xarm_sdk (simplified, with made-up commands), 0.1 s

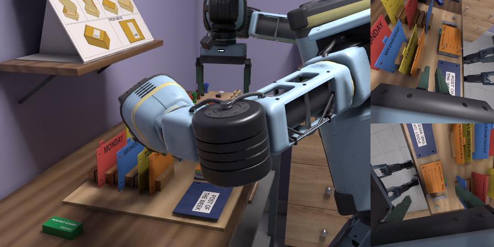R 334 5 1090, -2 1 -100, 100 0 -2, 110. L 412 198 984, 0 -67 -74, -100 0 0, 15. Base. Camera 73 1080 1357, 31 -90 -31, -95 -32 0
right.set_servo_cartesian([334.3, 4.8, 1089.7, -179.0, -0.4, 89.7])
right.set_gripper_position(850)
left.set_servo_cartesian([412.2, 198.2, 984.2, 179.7, -42.0, -89.9])
left.set_gripper_position(114)
base.move(0.0, 0.0, 0.0)

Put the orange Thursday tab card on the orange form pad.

right.set_servo_cartesian([335.7, 9.0, 1090.3, -180.0, -0.2, 90.4])
left.set_servo_cartesian([434.9, 226.3, 986.7, 179.7, -48.6, -90.0])
